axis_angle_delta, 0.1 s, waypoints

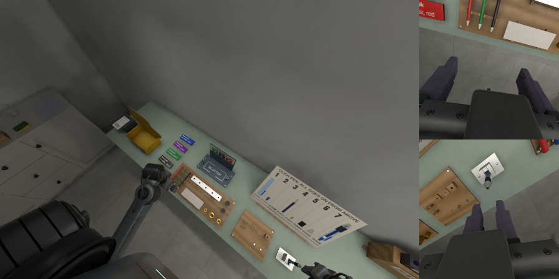R 279 -389 228, 0 0 -100, -46 -89 0, 23. L 234 314 211, 0 0 -100, 0 -100 0, 94. Base. Camera 216 37 970, 42 28 -86, 55 -84 0

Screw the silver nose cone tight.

right position: -0.2 0.2 0.7; rotation: 0.04 0.01 1.00 2.6; gripper: 6.0
left position: 0.0 0.0 0.0
base: 0.0 0.0 0.0
